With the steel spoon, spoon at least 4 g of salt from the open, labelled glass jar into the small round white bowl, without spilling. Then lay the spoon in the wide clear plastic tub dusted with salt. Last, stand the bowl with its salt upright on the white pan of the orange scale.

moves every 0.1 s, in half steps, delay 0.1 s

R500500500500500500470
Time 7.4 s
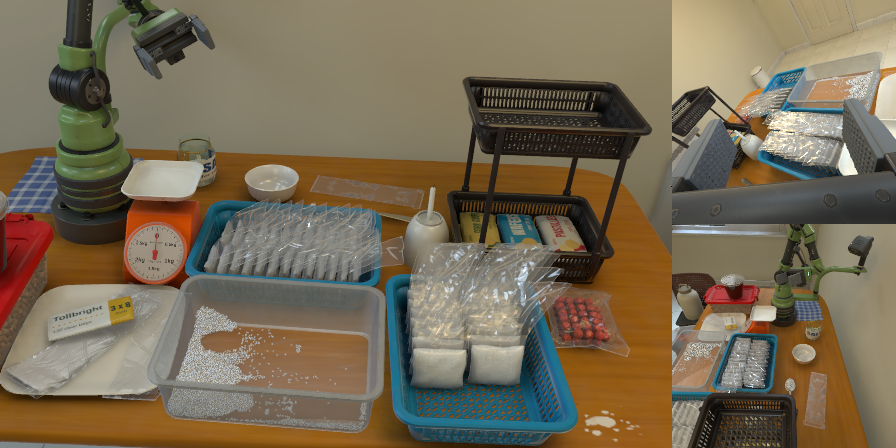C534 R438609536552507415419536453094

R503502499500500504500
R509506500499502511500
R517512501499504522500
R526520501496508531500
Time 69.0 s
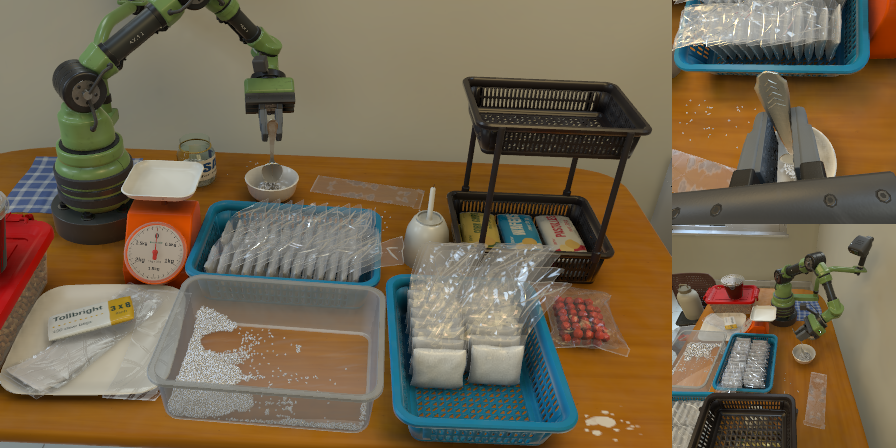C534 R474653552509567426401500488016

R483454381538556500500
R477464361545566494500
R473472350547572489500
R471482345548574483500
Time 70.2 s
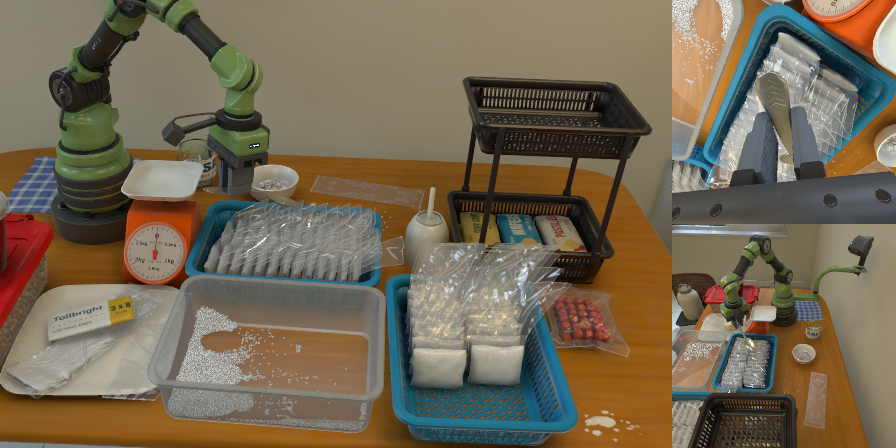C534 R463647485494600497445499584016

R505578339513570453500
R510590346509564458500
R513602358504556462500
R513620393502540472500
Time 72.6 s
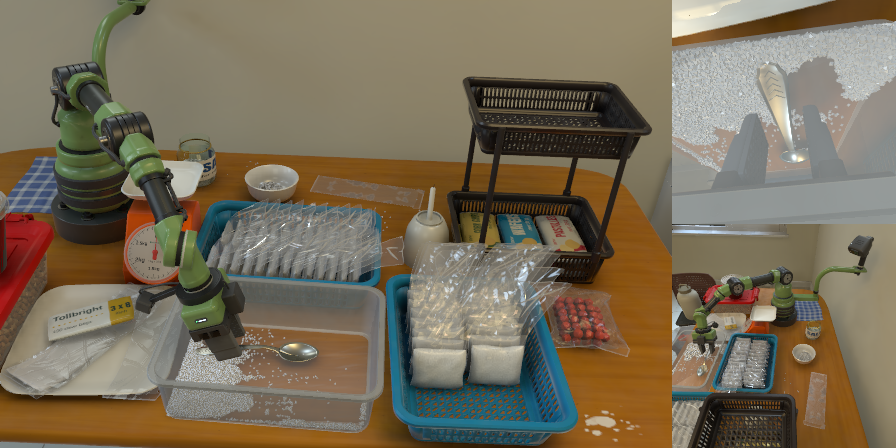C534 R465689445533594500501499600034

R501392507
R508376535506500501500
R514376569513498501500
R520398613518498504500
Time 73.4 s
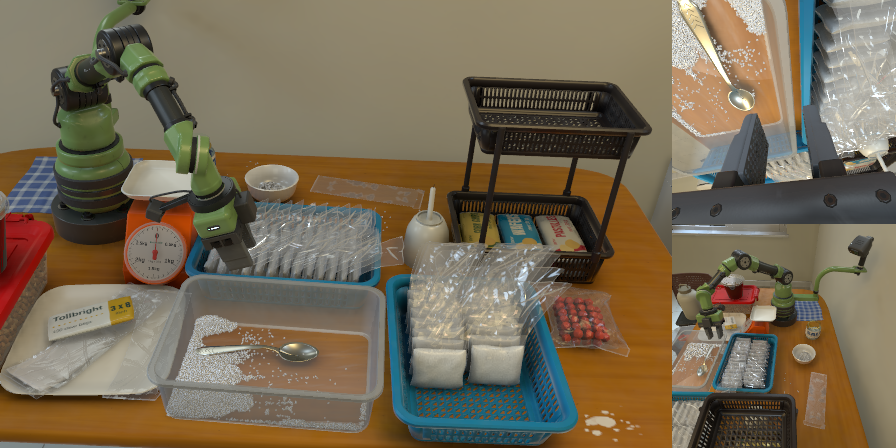C534 R469659467530595510500489599034

R512480682522498515500
R509488683518498517500
R506498681517498519500
R504512681515500520500
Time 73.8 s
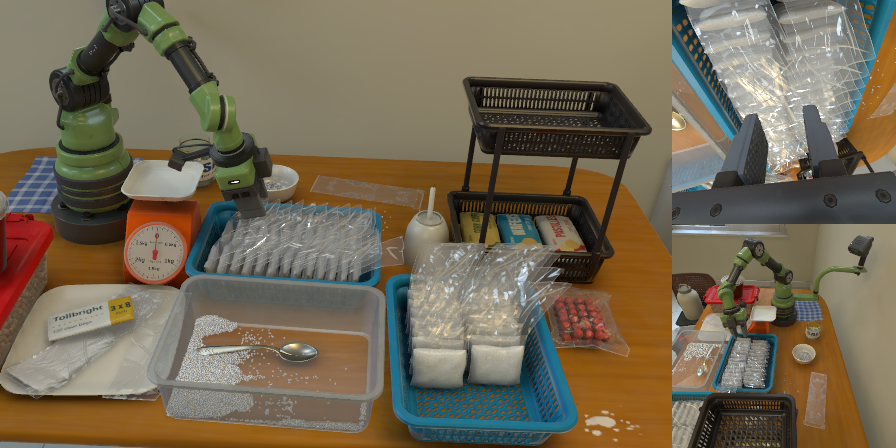C534 R471655495523595521500478598034

R500526679512500521500
R500544674510500522500
R498562665507500523500
R497578644504500520500
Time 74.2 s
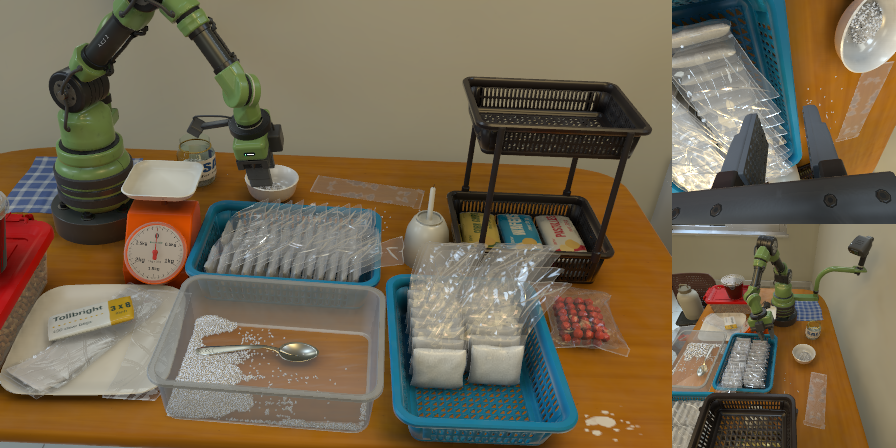C534 R472658524512595527503472596034

R497588620501502516500
R497582582
R499568550
R500544524501500503500
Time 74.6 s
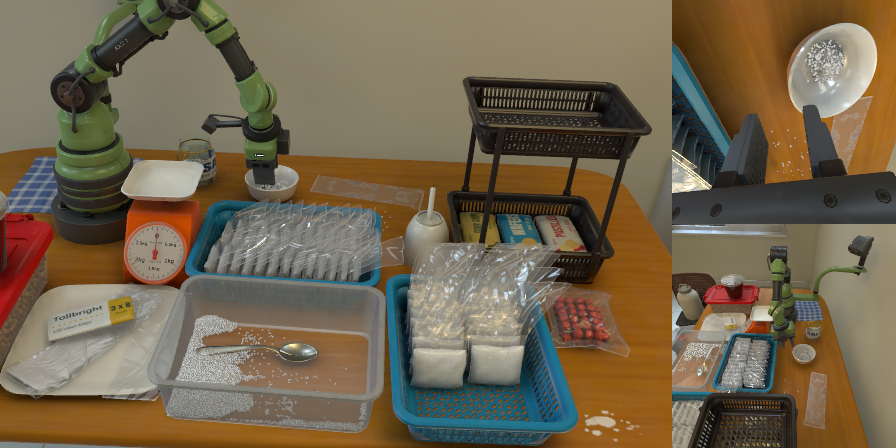C534 R471671545503596528506471596034

hold
hold
hold
hold
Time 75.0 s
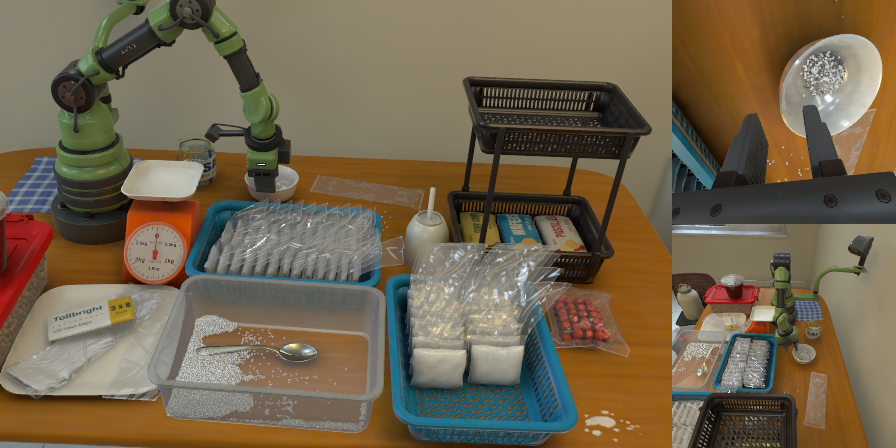C534 R471676548502596529507471596034

R500514504
R499528506
R499542511
R501544512
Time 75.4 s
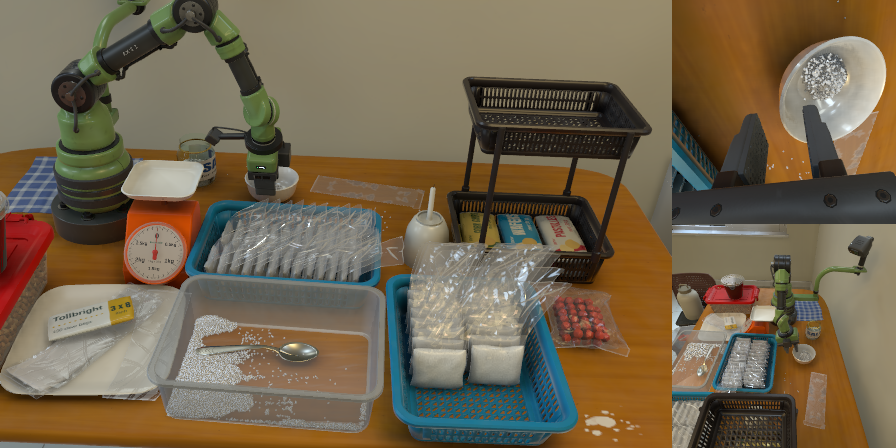C534 R471680549502596529507471596034

R500542513
R501534512
R499522506
hold
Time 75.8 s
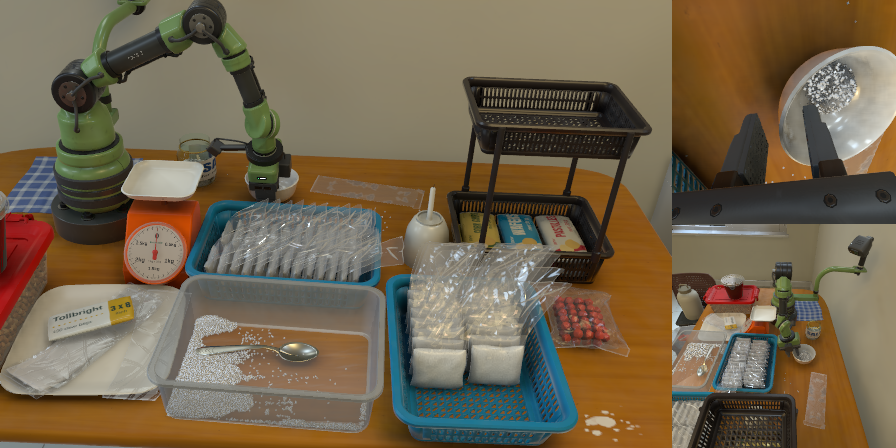C534 R471686550502596529507471596034

R500504500
hold
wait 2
R500500500500500500494
hold
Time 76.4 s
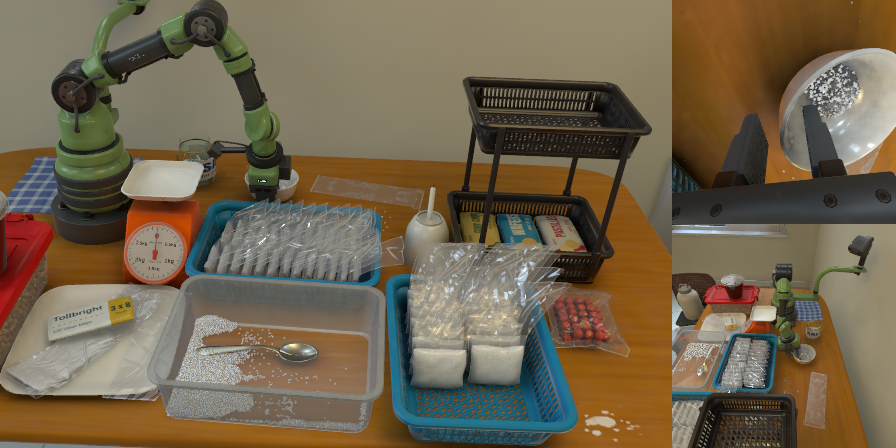C534 R471686550502596529507471596034

R500500500500500500494
R500500500500500500494
R500500500500500500494
R500500500500500500494
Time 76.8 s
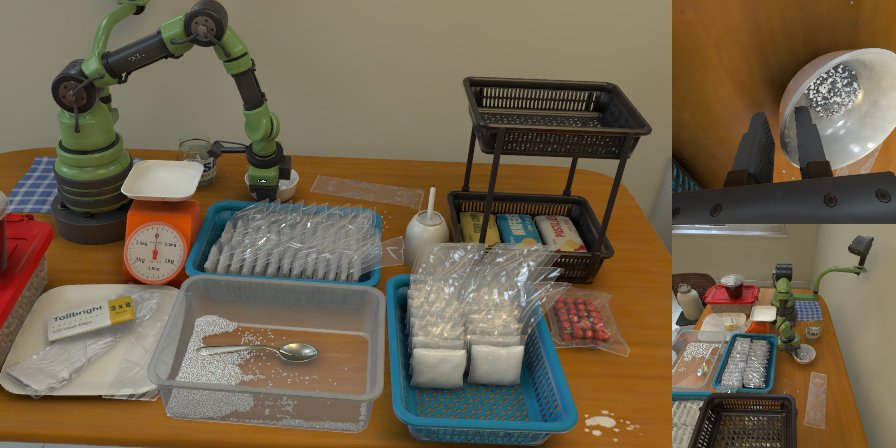C534 R471686550502596529507471596018

R500500500500500500494
R500500500500500500494
R500500500500500500496
R500500500500500500497
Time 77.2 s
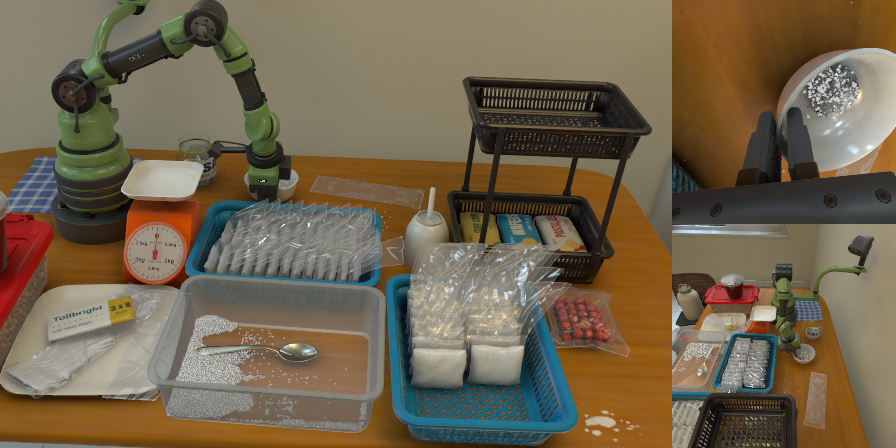C534 R471686550502596529507471595010

hold
hold
R500500500500500500497
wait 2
R500484500
R498464495
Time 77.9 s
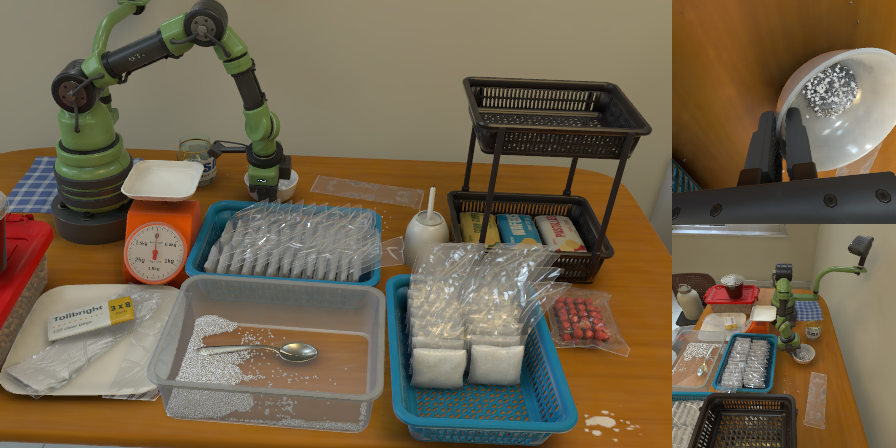C534 R471686550502596529507471595008

R493438477500502500500
R484422455501504498500
R474408433500508500500
R467402420500510500500
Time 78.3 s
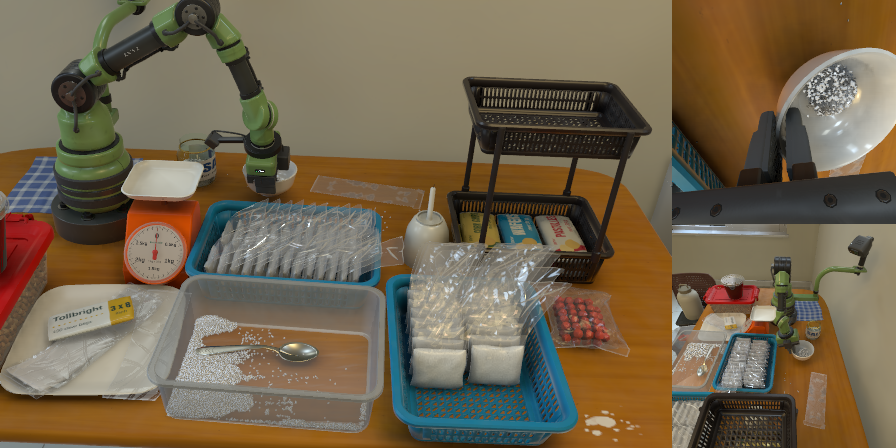C534 R470679548502596529507471595008

R461398413500510500500
R455398413500512500500
R447400411500512500500
R439402414500514500500
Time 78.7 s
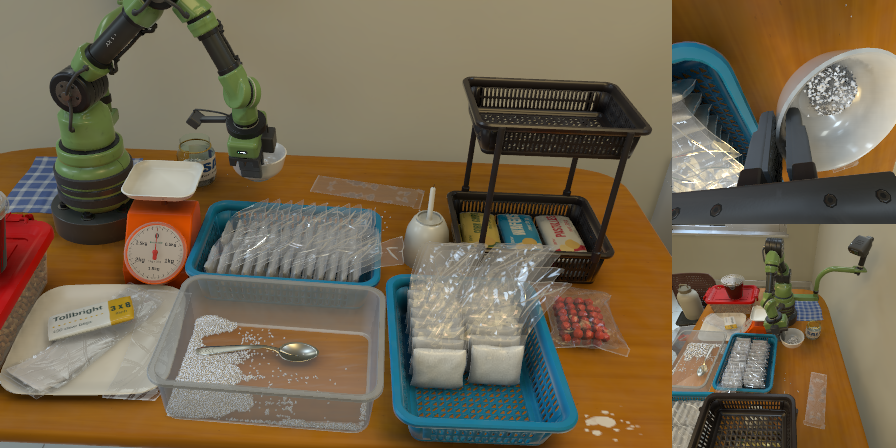C534 R465662534504596529512471595008

R430410414499514502500
R420418416499516502500
R408432419499516502500
R395448422500516500500
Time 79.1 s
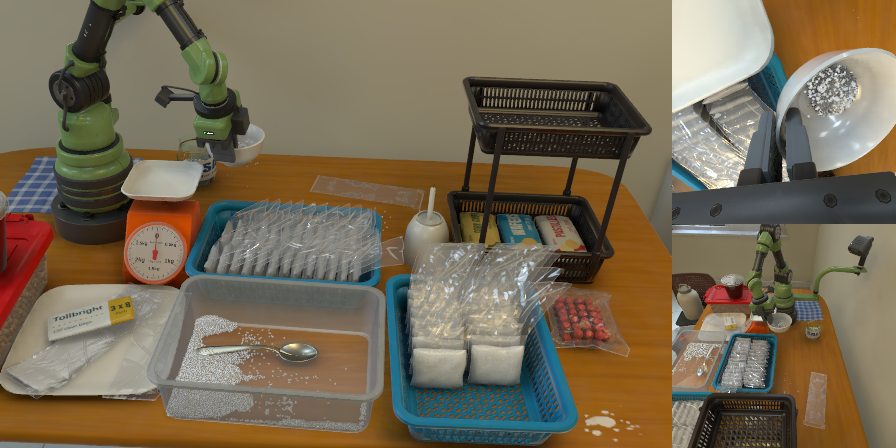C534 R454647520507596528520471594008

R386468427502516501500
R382486431502516501500
R394510444499512502500
R414530457499510502500
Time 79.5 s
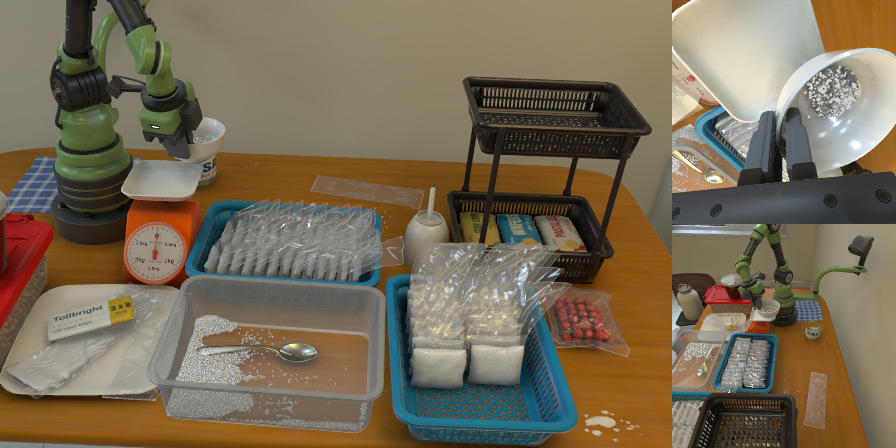C534 R437641508509596528528470591008

R445542472
R471544486
R489540495
R496534498
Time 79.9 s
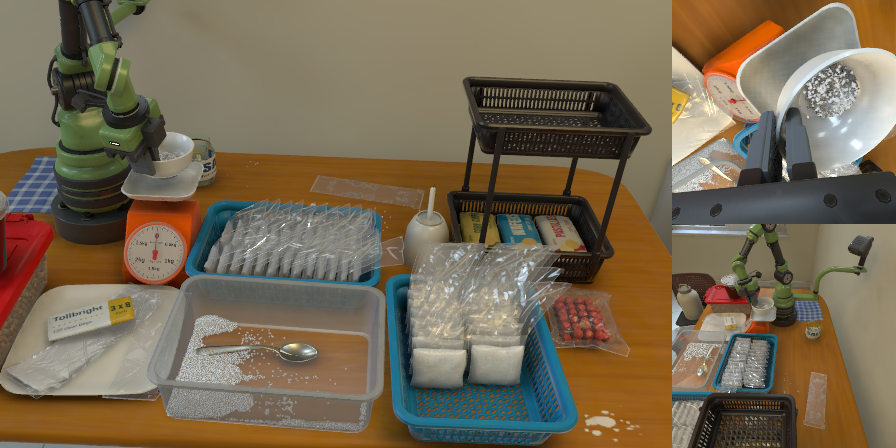C534 R426646502510596527532471590008

R498524499
R500512500
hold
hold
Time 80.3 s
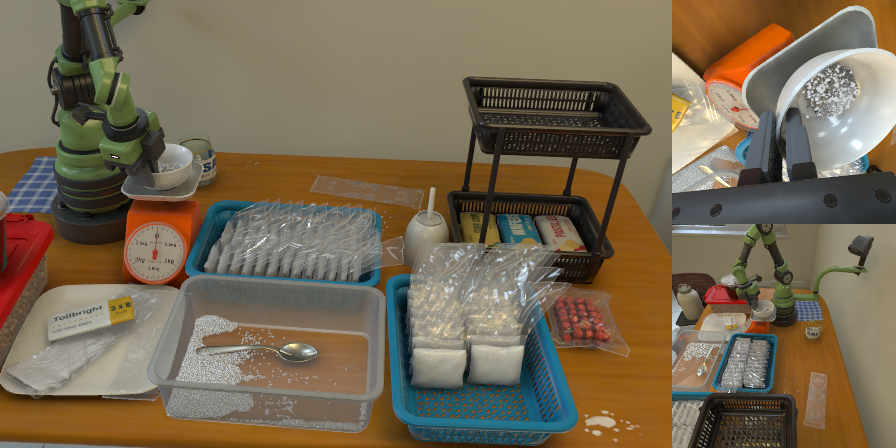C534 R425651502510596527533471590008

hold
R500500500500500500526
hold
hold
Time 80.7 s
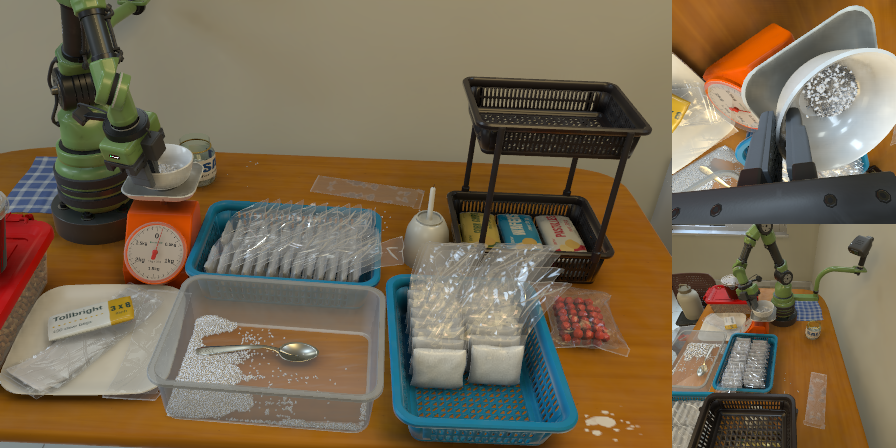C534 R425651502510596527533471590012

hold
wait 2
R500486496
R498468490
R496448485
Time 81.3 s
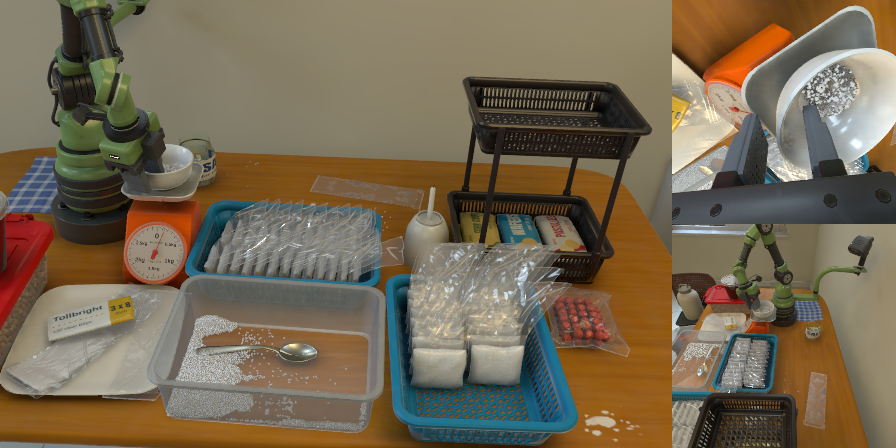C534 R425650502510596527533471590034

R493432481
R493420481
R492414483
R493422486
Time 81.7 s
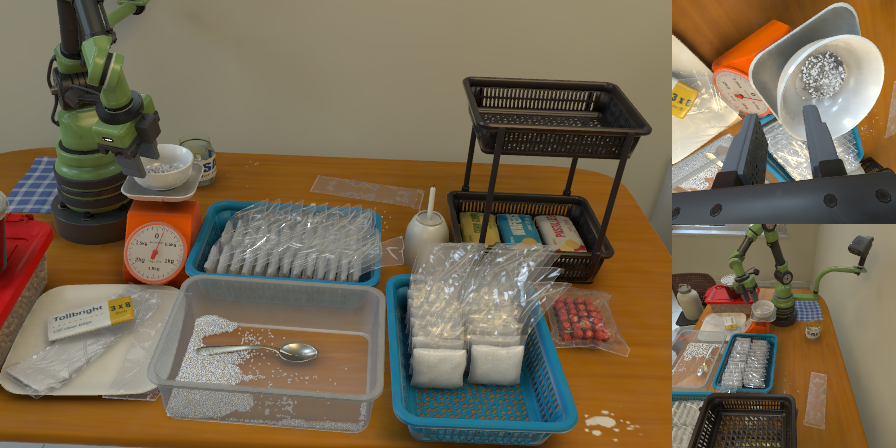C534 R425641499510596527533471590034

R496440489
R498464495
R499482497
hold
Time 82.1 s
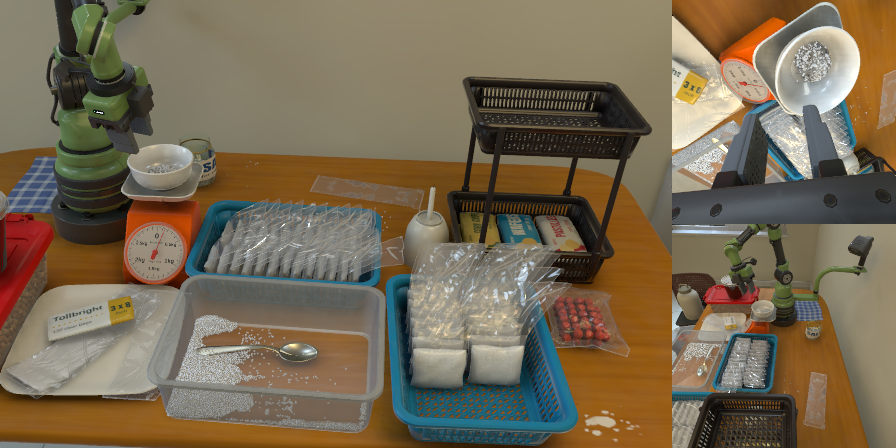C534 R424630497510596527533471590034

hold
hold
hold
hold
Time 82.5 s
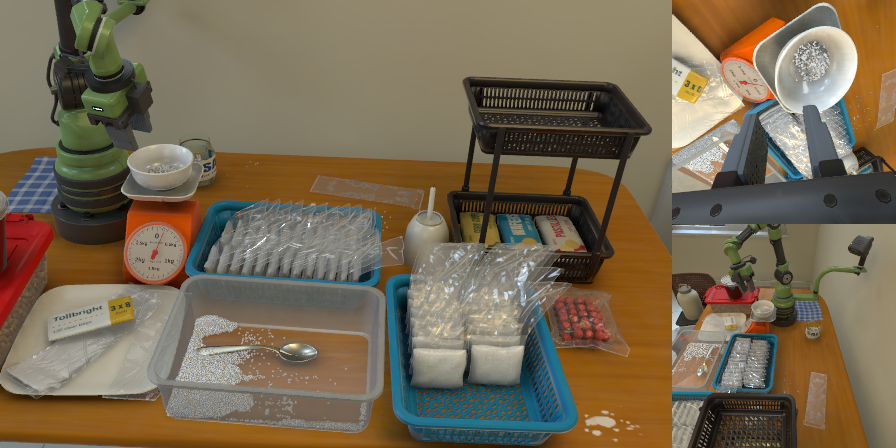C534 R424629497510596527533471590034

hold
hold
hold
hold
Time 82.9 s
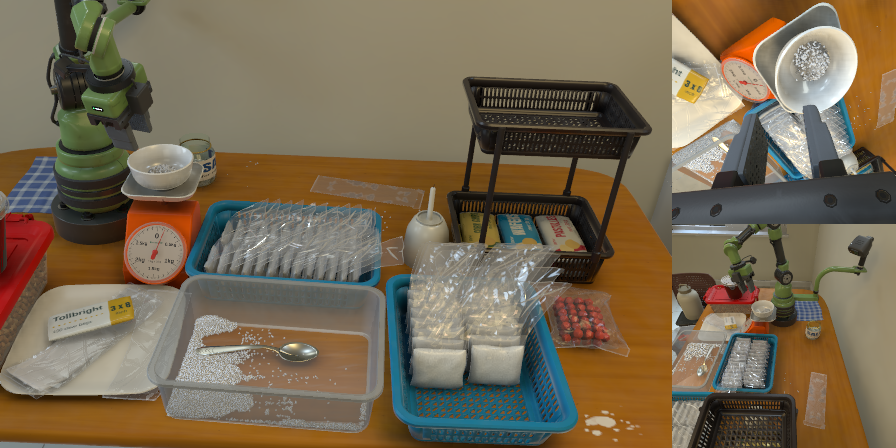C534 R424629497510596527533471590034

hold
hold
hold
hold
